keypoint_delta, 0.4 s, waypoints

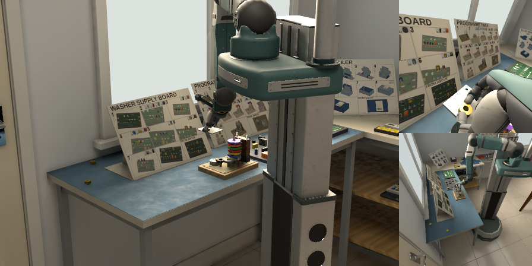R 23 681 2152, -43 89 16, 35 0 94, 8, tips 18 31 107, 18 62 108, 6 45 63. Base. Camera 1625, 0 31 95, 100 1 0

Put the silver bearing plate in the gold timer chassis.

R500500500503500507498500493t500508496i502490495m500500500 B500500427
